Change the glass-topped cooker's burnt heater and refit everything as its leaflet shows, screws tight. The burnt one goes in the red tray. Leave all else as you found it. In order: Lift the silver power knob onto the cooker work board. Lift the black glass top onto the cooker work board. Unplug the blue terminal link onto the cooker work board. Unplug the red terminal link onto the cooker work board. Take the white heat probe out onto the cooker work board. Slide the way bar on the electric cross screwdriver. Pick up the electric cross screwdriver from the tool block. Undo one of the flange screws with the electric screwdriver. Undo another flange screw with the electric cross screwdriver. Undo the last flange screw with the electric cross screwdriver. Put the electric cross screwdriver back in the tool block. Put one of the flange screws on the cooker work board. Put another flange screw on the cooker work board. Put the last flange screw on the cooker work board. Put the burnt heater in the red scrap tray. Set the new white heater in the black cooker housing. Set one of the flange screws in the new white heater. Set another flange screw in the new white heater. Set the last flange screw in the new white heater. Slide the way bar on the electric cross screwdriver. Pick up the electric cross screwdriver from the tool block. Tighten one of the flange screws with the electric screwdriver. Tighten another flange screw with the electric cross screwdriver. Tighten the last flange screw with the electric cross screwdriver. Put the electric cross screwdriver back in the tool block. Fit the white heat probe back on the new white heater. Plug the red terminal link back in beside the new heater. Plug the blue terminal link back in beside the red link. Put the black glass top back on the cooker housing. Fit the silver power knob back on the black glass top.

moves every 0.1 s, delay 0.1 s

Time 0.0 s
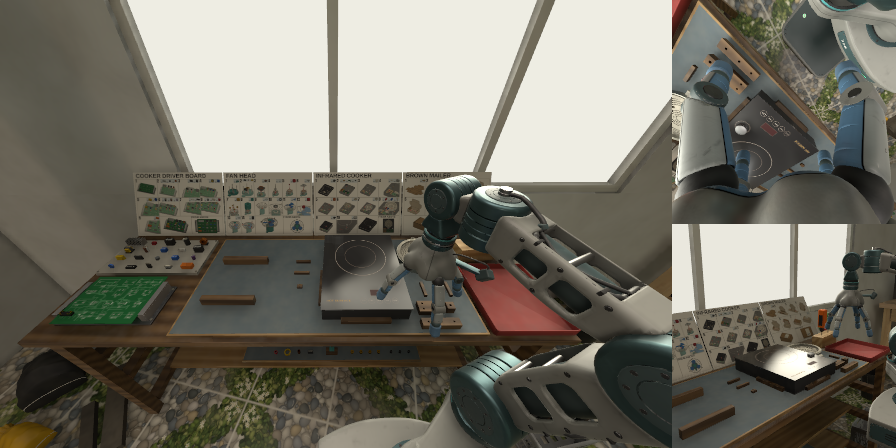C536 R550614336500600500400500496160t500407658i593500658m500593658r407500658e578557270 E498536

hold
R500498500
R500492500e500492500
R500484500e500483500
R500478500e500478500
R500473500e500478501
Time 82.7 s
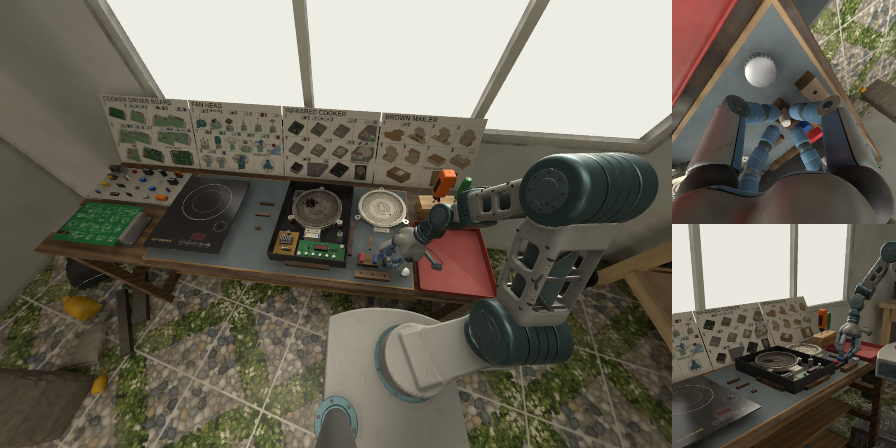C555 R546678336461592500409461512033t500476655i525500657m500528658r477500657e581556302 E503555

R500492500
R500484500500500499500
R500481500501500496500m500499500r499500500
R498483501500500491500
R497483501499500486500
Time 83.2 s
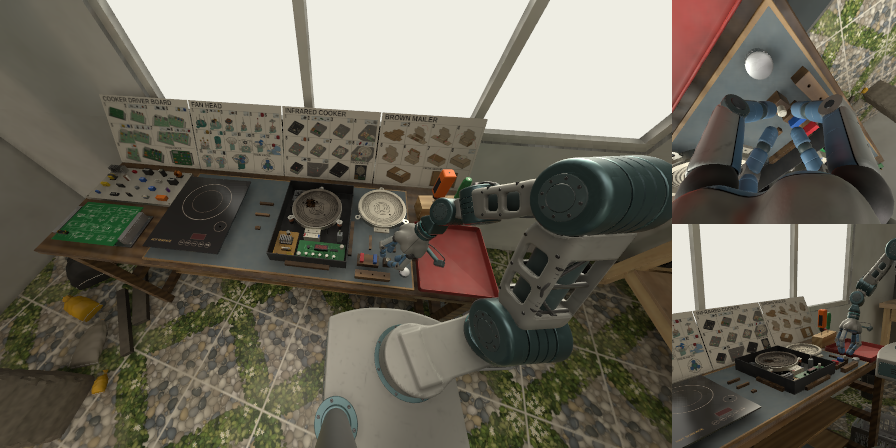C555 R547672336465594501407465512034t500474657i526500658m500527658r474500657e580553297 E503555

R497482502499500483500
R497482502500500482500
R497483502500500483500
R497486502500500486500
R498490502500500490500
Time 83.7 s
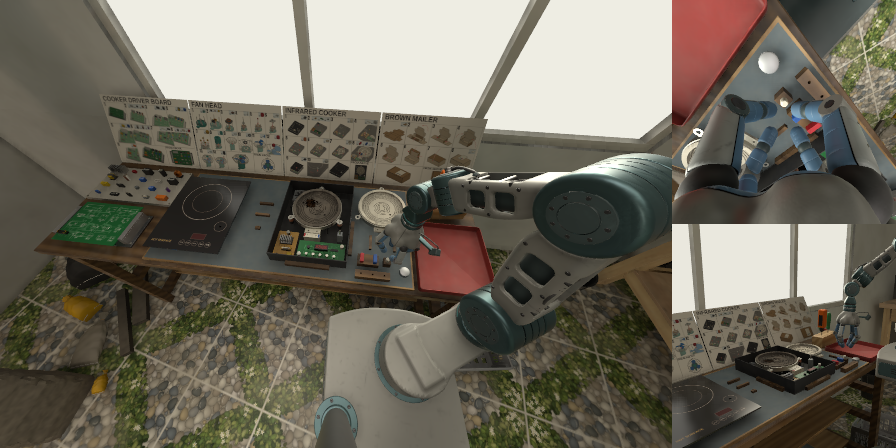C555 R546662337493600500401493512033t500474657i526500658m500526658r474500657e574549289 E503555

R499495501500500494500
hold
hold
hold
R510498504503498500500t500488500i512500500m500512500r488500500
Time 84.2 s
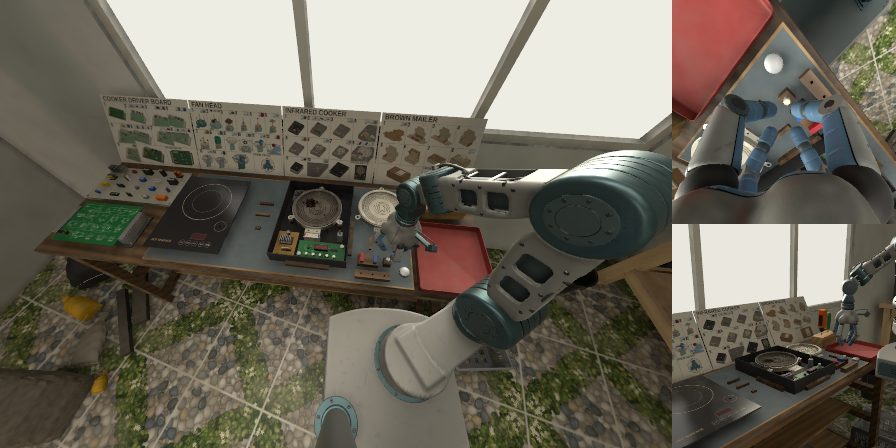C555 R546661337500600500401500513033t500474657i526500658m500526658r474500657e573549289 E503555

R522496510508497499500t500485500i515500500m500515500r485500500
R534493515512497499500t500487500
R542492519515496499500
R547492521516496499500
R548493522517496499500
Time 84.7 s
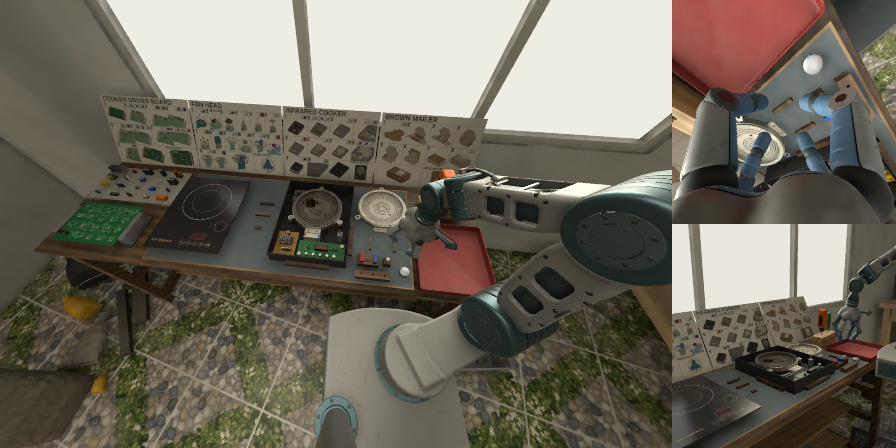C555 R561658345501598519400499506063t500459657i541500658m500541658r459500657e578548281 E503555

R547496525517496499500
R546501527516496499500
R544509529515497499500e510506512
R541515531514499499500e513510521
R537520530512500500500
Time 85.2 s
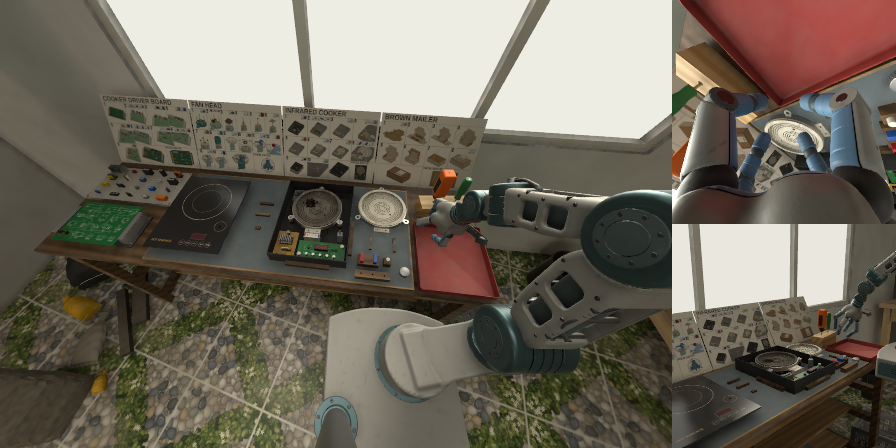C555 R585659360500589545400500500063t500459657i541500658m500541658r459500657e583549278 E503555

R532522530510500500500
R524520524508500500500
R516514516506500500500
R508507508
hold
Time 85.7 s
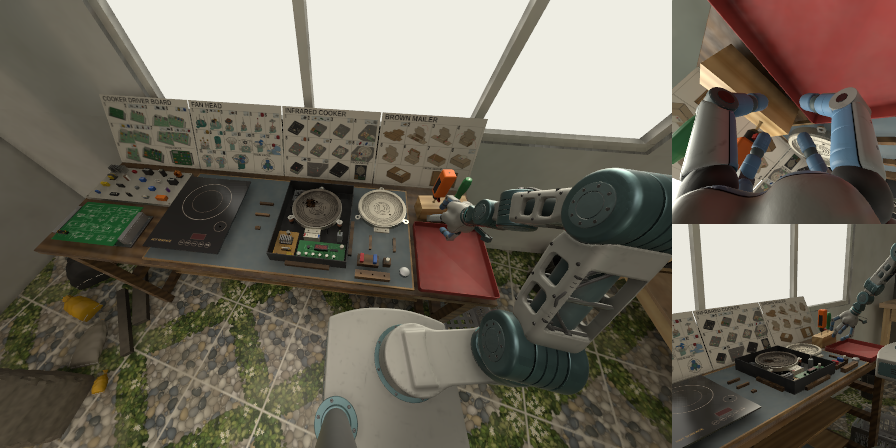C555 R599667372500582557400500499063t500459657i541500658m500541658r459500657e591556292 E503555

hold
hold
R500500501
R500501505
R499502511
R499502513
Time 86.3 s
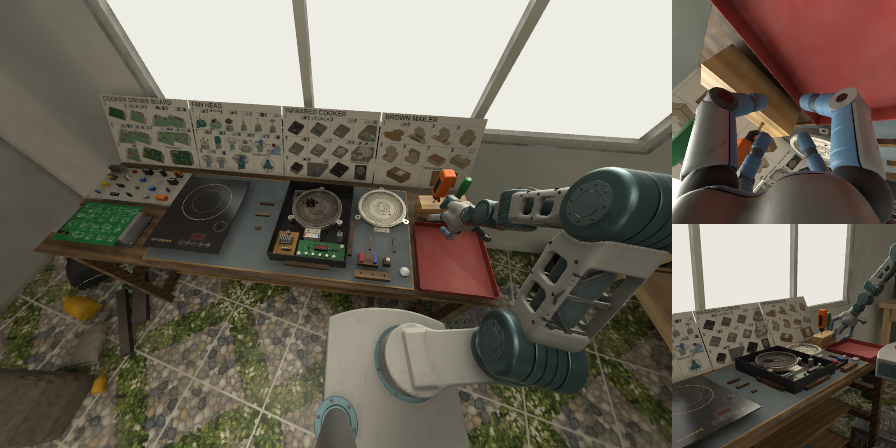C555 R599668373499582557400500499063t500459657i541500658m500541658r459500657e591557294 E503555

R499501512
R499501510
R499500509
R500500509r499500500
R500500510
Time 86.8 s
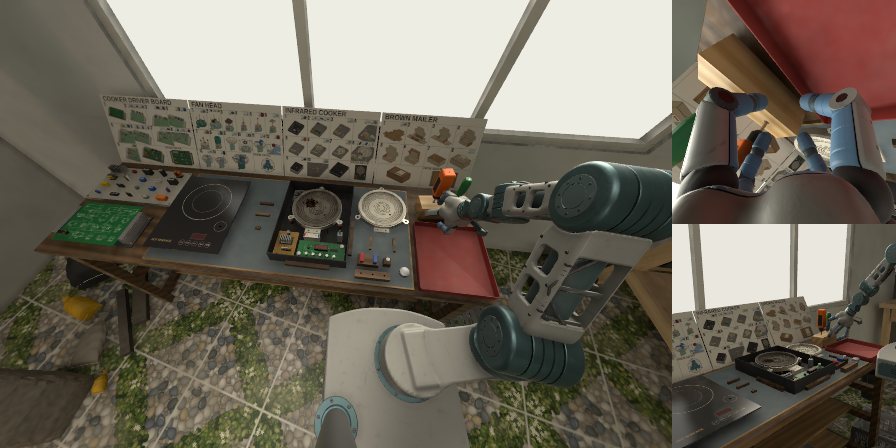C555 R599668379499582557400500499063t500459657i541500658m500541658r462500657e591558298 E503555

R500500508r495500501
R500500503r497500501
R500498495
R500494485r494500502
R500482480495500500500
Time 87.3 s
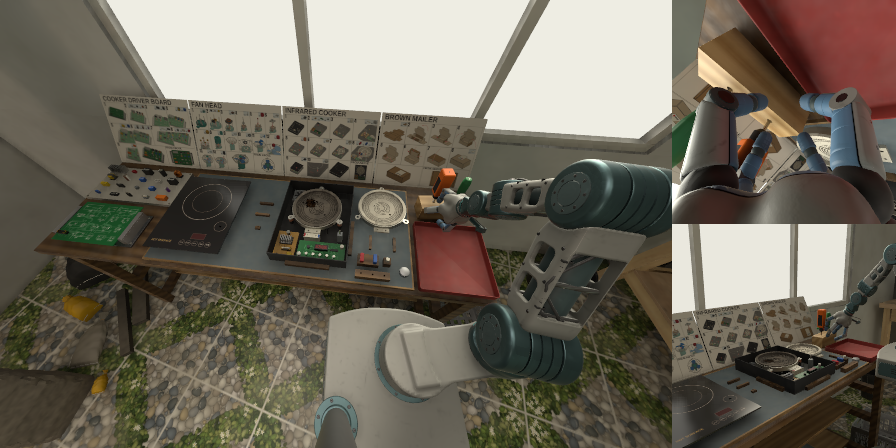C555 R599668381500582557400500499063t500459657i541500658m500541658r461500657e591558299 E503555

R500465485488500500500r499500500
R500455492483500500500r501500500
R500451494481500500500
R501449497480500500500
R500448503479500500500
